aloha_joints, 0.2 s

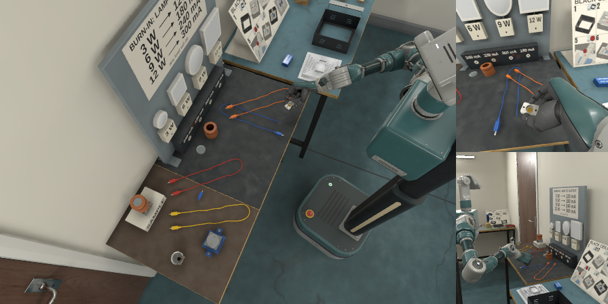R joints 24 54 -52 129 22 -49 94, 450 -41 89, 9 66 -75, 99 -14 0, 10, tips 16 30 125, 15 66 125, 6 45 65, -10 42 58, -21 41 53. Torso joints 702. Base. Camera 147 638 1185, 31 -28 -91, -78 -63 -7
[0.418, 0.944, -0.910, 2.257, 0.375, -0.855, 1.632, 0.11, 0.016, 0.030, 0.125, 0.015, 0.066, 0.125, 0.006, 0.045, 0.065, -0.010, 0.042, 0.058, -0.021, 0.041, 0.053, 0.702, 0.000, 0.000, 0.000]

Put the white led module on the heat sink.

[0.419, 0.943, -0.910, 2.258, 0.374, -0.857, 1.633, 0.00, 0.017, 0.035, 0.123, 0.016, 0.060, 0.124, 0.006, 0.045, 0.065, -0.010, 0.042, 0.058, -0.021, 0.041, 0.052, 0.702, -0.001, 0.037, 0.036]
